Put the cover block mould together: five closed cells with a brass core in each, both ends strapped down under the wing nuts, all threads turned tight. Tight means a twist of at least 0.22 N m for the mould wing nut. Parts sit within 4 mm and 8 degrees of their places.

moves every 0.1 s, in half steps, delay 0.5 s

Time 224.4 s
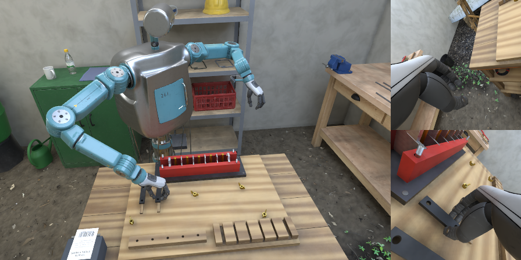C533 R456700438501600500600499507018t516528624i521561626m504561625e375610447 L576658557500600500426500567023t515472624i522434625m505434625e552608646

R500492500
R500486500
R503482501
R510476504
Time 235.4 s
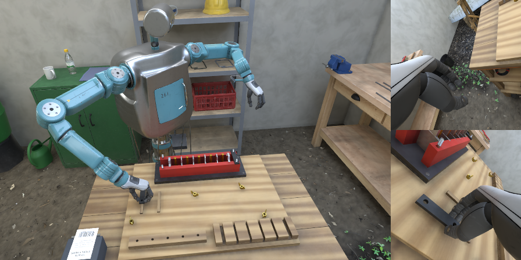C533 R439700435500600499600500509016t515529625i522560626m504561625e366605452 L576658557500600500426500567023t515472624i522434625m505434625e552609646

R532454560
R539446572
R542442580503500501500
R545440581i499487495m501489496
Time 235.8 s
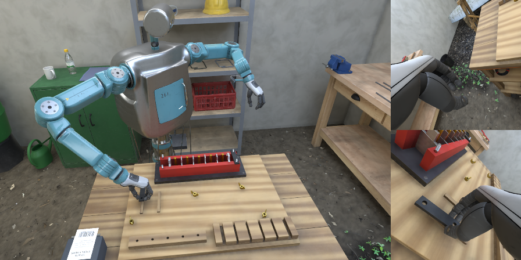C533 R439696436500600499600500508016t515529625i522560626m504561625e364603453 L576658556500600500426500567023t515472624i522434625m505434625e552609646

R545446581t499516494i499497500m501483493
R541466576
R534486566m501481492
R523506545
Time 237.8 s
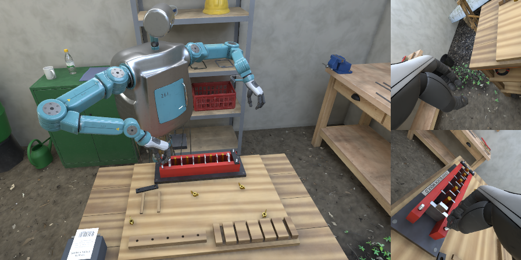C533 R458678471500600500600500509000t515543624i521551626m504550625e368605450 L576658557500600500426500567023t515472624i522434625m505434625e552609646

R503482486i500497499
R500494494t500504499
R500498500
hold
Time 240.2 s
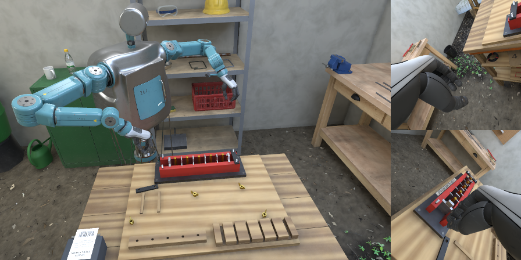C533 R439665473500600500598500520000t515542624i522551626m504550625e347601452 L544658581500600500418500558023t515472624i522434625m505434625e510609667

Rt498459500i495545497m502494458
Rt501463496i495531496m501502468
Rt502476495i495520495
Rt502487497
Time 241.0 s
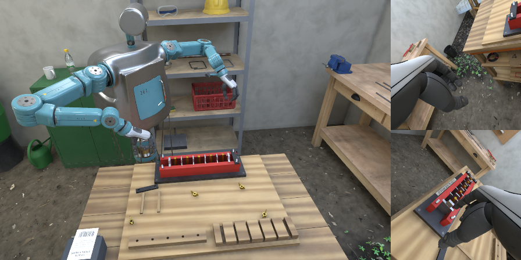C533 R439665473500600500598500520059t514497625i518600626m506541579e347601452 L545658581500600500418500558023t515472624i522434625m505433625e510609667

R501512493500514500500t500514500i500488501
R500522489500524500500t500512495i500485496
R500528485500532500500t499511489i499486491
R501530482500536500500t500512484i500487484
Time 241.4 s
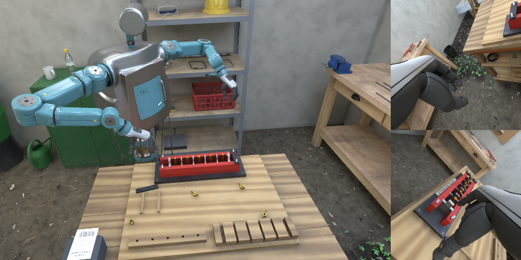C533 R439665473500600500598500520071t515488623i516605624m506543575e347601452 L545658581500600500418500558023t515472624i522434625m505434625e510609667

R501532482500538500500t500508489i500490487
R501532482500538500500t500505492i500497492
R501532482500538500500t500500499i500501500
R500532480498538501500t500504499i500498500m500500499
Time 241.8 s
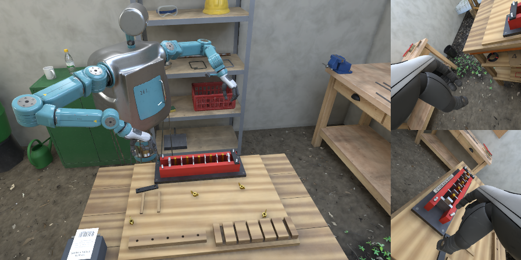C533 R439668471500600500599500511049t515504623i516592624m506543574e347601452 L545658581500600500418500558023t515472624i522434625m505434625e510609667

R502532480497538499500t501500500i500500499m499500500
R503532481499540498500t501504499i501495498m500500499
R501532482500540500500t500508498i501492497m500500497
R501532482500538500500t499499500i500499500m500500501
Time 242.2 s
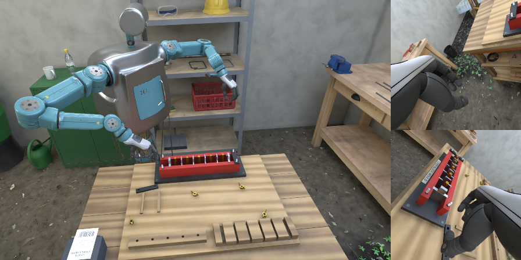C533 R439675467499600501598501480030t516516608i516578608m506543574e350604451 L545658581500600500418500558023t515472624i522434625m505434625e510609667

R501532482500538500500t500498499i500503500
R501532482500538500500m500500502
R501532482500538500500i500502500
R500532480498538501500
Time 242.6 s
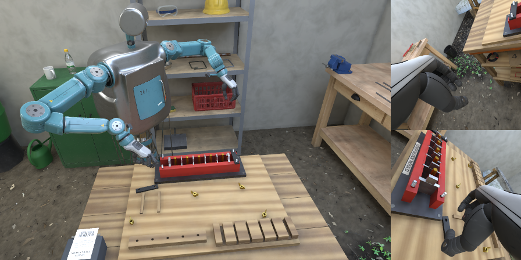C533 R440682463500600500589500453026t516518607i516575607m506543574e354609450 L545658581500600500418500558023t515472624i522434625m505433625e510609667

R501532482498536501500
R501532482500536500500e533524497
R501532482500538500500
R501530482498536501500
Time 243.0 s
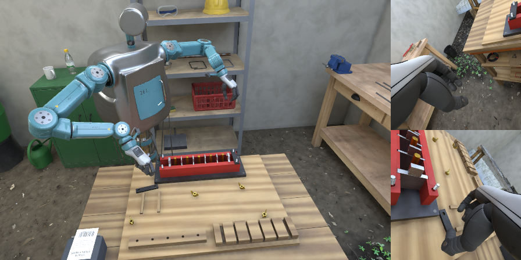C533 R440688460500600501575501433027t516518606i516576607m506543574e358613449 L545658581500600500418500558023t515472624i522434625m505434625e510609667

R502528484500532500500
R502522488500526500500
R501514493500518500500
R500506496
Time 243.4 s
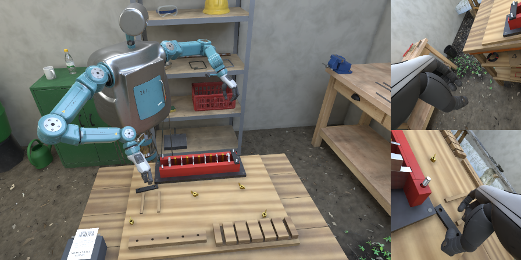C533 R440696455500600500551500414027t516518606i516576607m506543574e366621448 L545658581500600500418500558023t515472624i522434625m505433625e510609667

hold
hold
hold
R500510500t500505500i500495500
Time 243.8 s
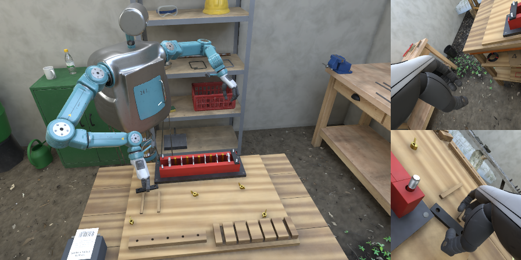C533 R440701452500600500531500405027t516518606i516576607m506543574e371625449 L545658581500600500418500558023t515472624i522434625m505434625e510609667

R498520501
R498524501497500499500
R500520500i501495500
R500512500
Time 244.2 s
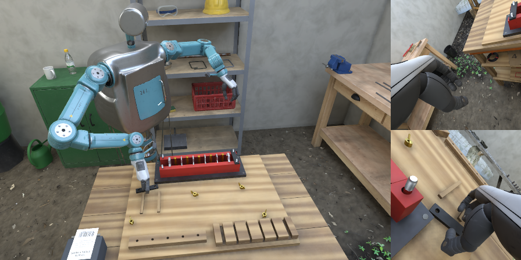C533 R440702452500600500529500404027t516518606i516576607m506543574e371626449 L545658581500600500418500558023t515472624i522434625m505434625e510609667

Ri500496500
Rt501503501i500496501
R500504500i500496501
Rt501504500i500496500
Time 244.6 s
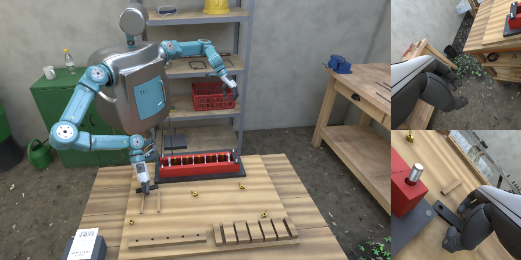C533 R440706452500600499529499404020t516522606i517571607m506543574e371627449 L545658581500600500418500558023t515472624i522434625m505434625e510609667

Rt501504500i501495500
Rt501504500i501495500
Rt501504500i500498500
Rt501500500
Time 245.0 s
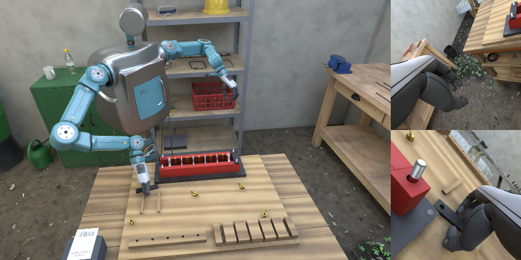C533 R440706452500600499529499404016t516524606i517566607m506543574e372628449 L545658581500600500418500558023t515472624i522434625m505434625e510609667

Rt500501499i500498499m500500499
R498502501t501504498i501495498m500500497
R498496501t501506498i501494497
R498488501m500500497
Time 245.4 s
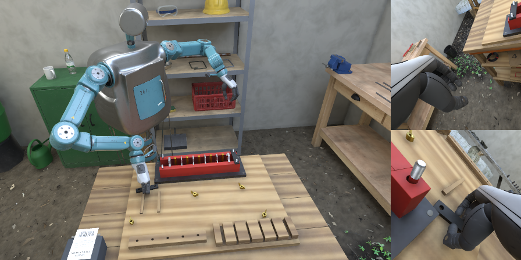C533 R440706452501600499529499404010t517527606i518562608m506543574e372628449 L545658581500600500418500558023t515472624i522434625m505433625e510609667

R500480500t500506498i501492497m500500497
R502470499m500500497
R501460497500496500500m500500497
R500466494500484500500
R499478492500474500500m500500497
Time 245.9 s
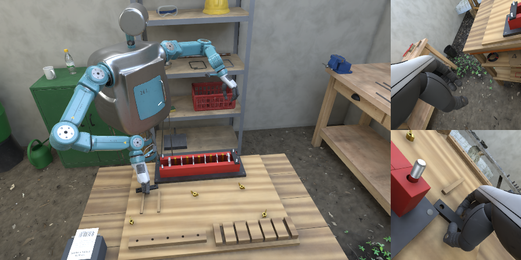C533 R440706452500600499529499404009t518529606i518562607m506543572e372628449 L545658581500600500418500558023t515472624i522434625m505433625e510609667

R499488492500468500500
R498494490500464500500t499505497m500500497
R498496490500462500500
R498498490500462500500
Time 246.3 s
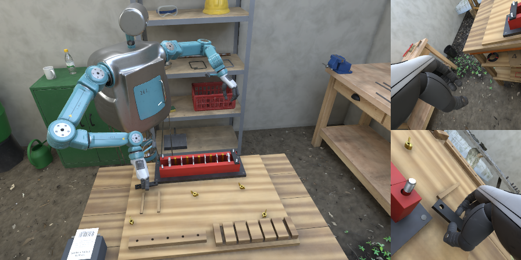C533 R440699451500600499533499406008t518529607i518562608m506543568e369624448 L545658581500600500418500558023t515472624i522434625m505433625e510609667

R498498490500462500500m500501499
R498500490500462500500
R498500490502462499500
R498502490502462499500
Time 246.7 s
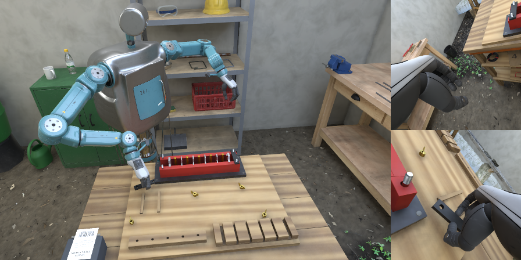C533 R440697449500600499556499417008t518530607i518562608m506543564e362618448 L545658581500600500418500558023t515472624i522434625m505434625e510609667

R497502488500462500500
R498504490500462500500
R498504490500462500500
R499504492501462502500
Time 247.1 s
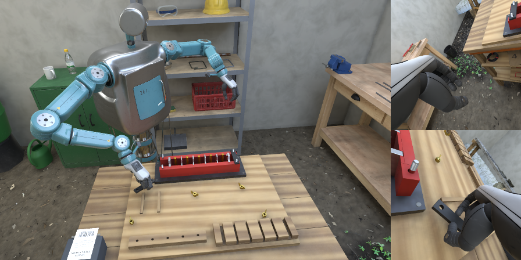C533 R439697447500600500577499436009t518530607i518562608m506544563e357614449 L545658581500600500418500558023t515472624i522434625m505434625e510609667

R499504492500462500500
R498506490500462500500
R498504490500462500500
R499502492500462500500e514488492
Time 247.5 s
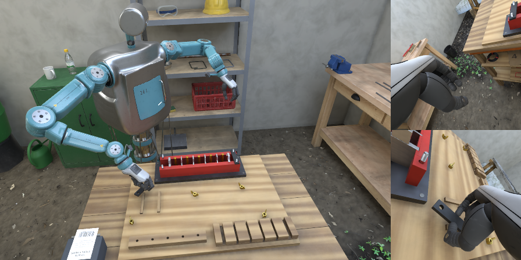C533 R439698445500600500590499457009t518530607i518562608m506544563e355611450 L545658581500600500418500558023t515472624i522434625m505433625e510609667

R499502492500468500500
R501502491500474500500
R498506496500480500500
R499508498500488500500
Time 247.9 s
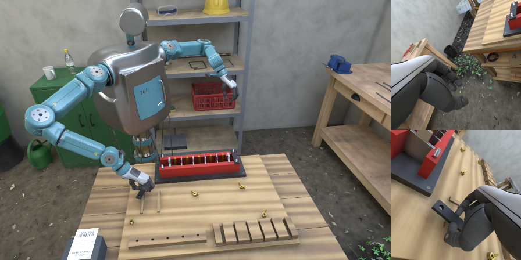C533 R439699443500600500599500483009t518530607i518562608m506544563e355610449 L545658581500600500418500558023t515472624i522434625m505434625e510609667

R500506500500494500500
hold
hold
hold
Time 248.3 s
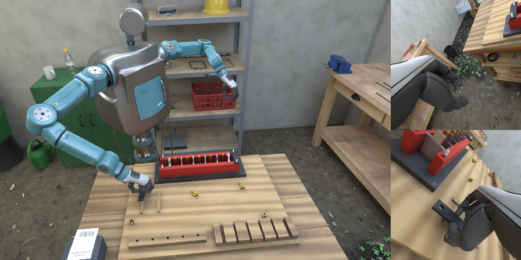C533 R438700442500600500600500505009t518530607i518562608m506544563e358608448 L545658581500600500418500558023t515472624i522434625m505433625e510609667

hold
R499506503502498499500
R497514503
R496516502502498499500
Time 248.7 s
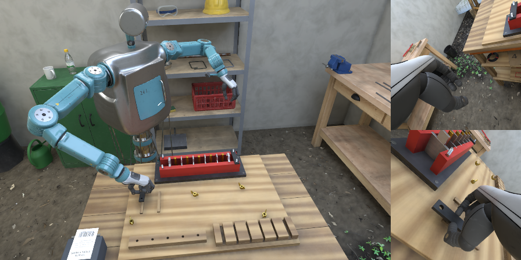C533 R438701441501600500600499509009t518530607i518562608m506544563e359609448 L545658581500600500418500558023t515472624i522434625m505434625e510609667

R500510500
R500506500
hold
hold
Rt499504498i501493497m500501499
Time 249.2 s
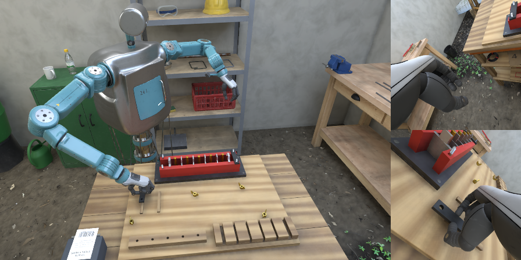C533 R438703442501600501599499510009t518530607i518562608m506544563e360610448 L545658581500600500418500558023t515472624i522434625m505434625e510609667

R500498500t500501499i501498499m500500499
Rt500499500i500501500m500499500
Rt500498500m500499501
Rt500497500i500502500
Rt500497500i500502499
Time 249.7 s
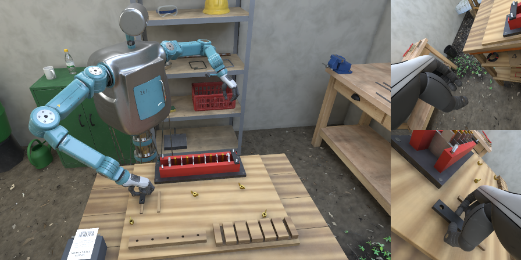C533 R438704442501600501599499511009t518530607i518562608m506544563e360611448 L545658581500600500418500558023t515472624i522434625m505434625e510609667

Rt499495500i499507499m500500502
Rt499495500i499507500m500500506
Ri499505500m500499507
R500496500m500500506
R500480500m500500505
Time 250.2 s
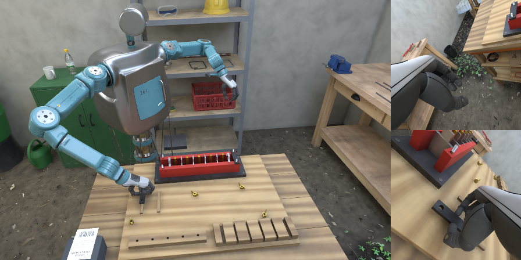C533 R438704442501600501599499510011t517528607i518564609m506544563e360610448 L545658581500600500418500558023t515472624i522434625m505433625e510609667

R500464500
R500462500
R500468500m500500501
R500482500
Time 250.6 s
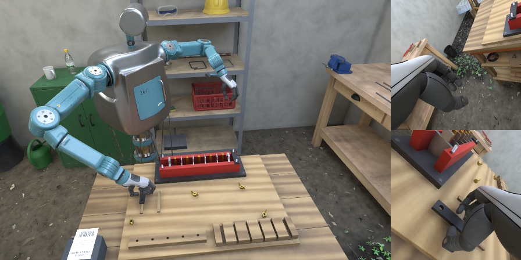C533 R438704442501600501599499510020t516522607i517571608m506543570e360610448 L545658581500600500418500558023t515472624i522434625m505433625e510609667

hold
hold
hold
hold
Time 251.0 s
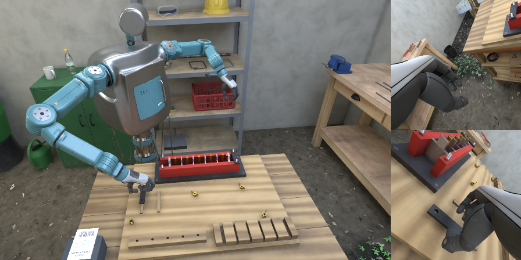C533 R438697442501600501599499510021t516522607i517571608m506543574e356607448 L545658581500600500418500558023t515472624i522434625m505434625e510609667

hold
Rt501499503i500504505m500500504
Rt501490513i500514515m499503521
Rt502478516i501526516m498525542
Rt498470512i503528509m498549544
Rt499477504i505518502m499558528
Rt498488500m500535510
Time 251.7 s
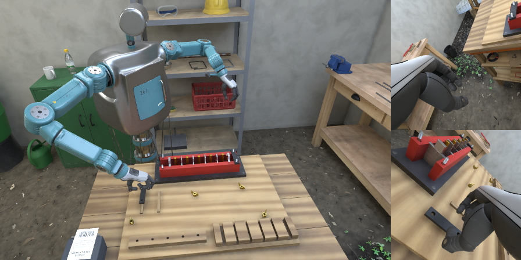C533 R438695442501600501599499510021t516522607i517571608m506543574e356607448 L545658581500600500418500558023t515472624i522434625m505433625e510609667

Rt499495499i502502500m500519501
Rm500508500
Rm500505499
R499498498t500502501i500497501m500498500
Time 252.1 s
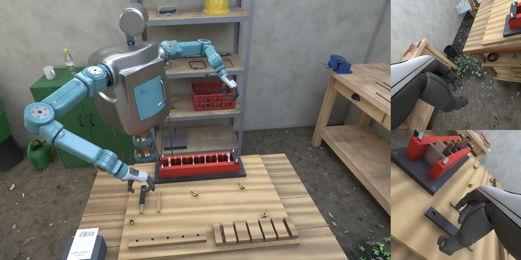C533 R438696442501600501599499510078t517496624i518602625m504576622e356607448 L545658581500600500418500558023t515472624i522434625m505434625e510609667

R502498484498500501500t500508502i500492501m500491500
R504498468t500512501i500489500m500488500
R505498465498502501500t500513501m500489500
R504500472i500495498m500489500
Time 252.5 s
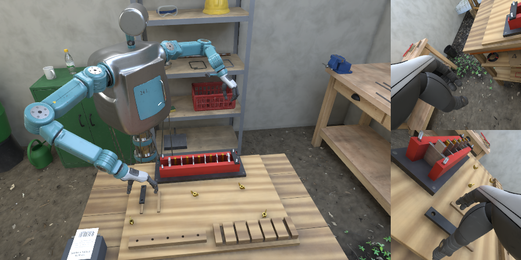C533 R438696442501600501599499510096t515488623i521605625m504604626e356607448 L545658581500600500418500558023t515472624i522434625m505433625e510609667

R504498483498502501500i500493499m500488500
Rt500503498i500488500m500488500
R500500500t500507499i500487500m500488500
Rt500509499i500488500m500495499
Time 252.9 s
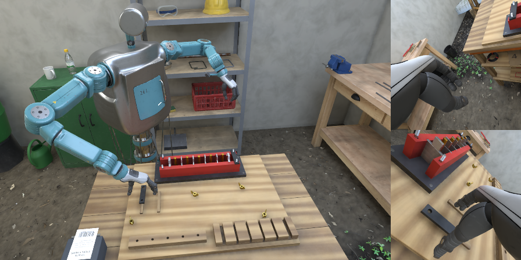C533 R438695439501600500599499510088t515494624i521596627m504598626e357607448 L545658581500600500418500558023t515472624i522434625m505434625e510609667

Rt500511500i500495500m500494500
Rt500506500m500499500
Ri500498500m500497500
Rm500498500
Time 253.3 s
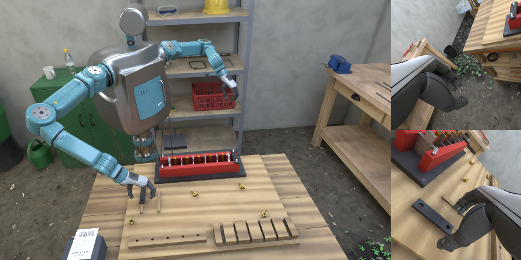C533 R439695435500600500600500509065t516504625i521586625m504583626e358608448 L545658581500600500418500558023t515472624i522434625m505434625e510609667

Rt500504500
Rt500501500
R500506500t500507499i500496499m500497499
R498516501t499504500i500495500m500495500
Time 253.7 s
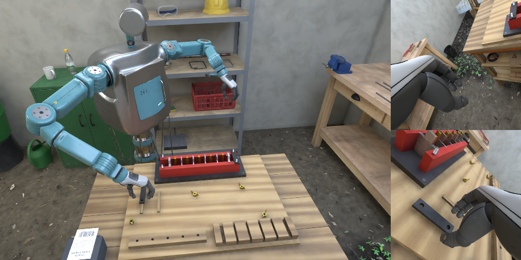C533 R439695435500600499600500509044t516516624i521575625m504575625e358608448 L545658581500600500418500558023t515472624i522434625m505433625e510609667

R498522501t499504500m500495500
R498524501501502502500t500504500i500497500m500496500
R500520500t500504500i500496500m500495500
Rt500504500i500496500m500495500
Rt500504500i500496500m500495500
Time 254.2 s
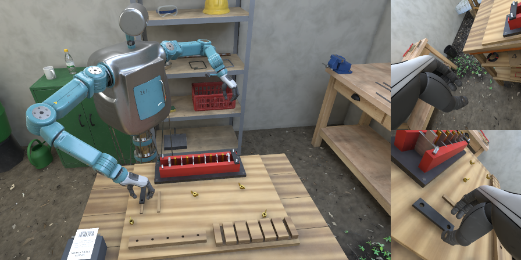C533 R439696435500600499600500509035t515521624i521570625m504571625e358608448 L545658581500600500418500558023t515472624i522434625m505434625e510609667

Rt500504500i500496500m500495500
Rt500504500i500496500m500495500
Rt500504500i500496500m500498500
Rt500499500i500496500m500501500
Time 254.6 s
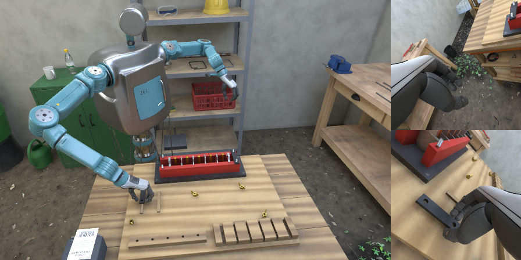C533 R439700435500600500600500508027t515524624i521567625m504566625e360610447 L545658581500600500418500558023t515472624i522434625m505433625e510609667

Rt500506499i500497499m500497499
Rt501515496i500493497m500494498
Rt502523492i500488495m500492496
Rt502523492i500487495
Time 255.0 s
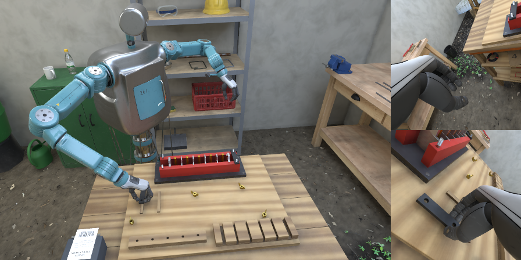C533 R439700435500600500600500508020t515527624i521562625m504561626e360610447 L545658581500600500418500558023t515472624i522434625m505433625e510609667

Rm500491497
hold
hold
R500502500m501491496
hold
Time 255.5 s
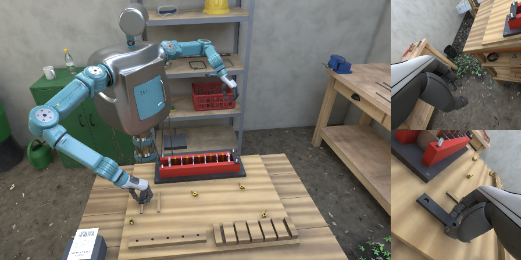C533 R439700435500600500600500508017t516529624i521561625m504561625e360610447 L545658581500600500418500558023t515472624i522434625m505434625e510609667

R500498500
R500496500
R500490500
R500484500
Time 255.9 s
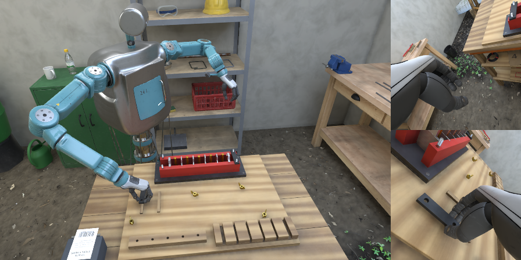C533 R439700435500600500600500508016t516529624i522561625m503560626e360610447 L545658581500600500418500558023t515472624i522434625m505433625e510609667

R504476505
R508470514
R518462532
R525456550
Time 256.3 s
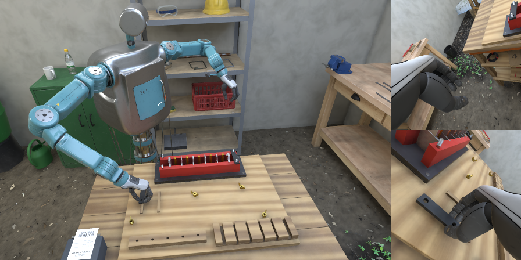C533 R439700435500600500600500508016t516529624i522561625m504560626e360610447 L545658581500600500418500558023t515472624i522434625m505434625e510609667

R537448567
R541444578502498499500
R544442584e518488492
R546442583
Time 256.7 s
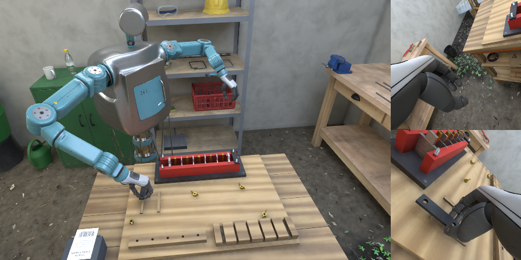C533 R440694438500600500600500508016t516529624i522561625m504560625e358607448 L545658581500600500418500558023t515472624i522434625m505433625e510609667

R543454577
R537476571
R528496556
R517512534
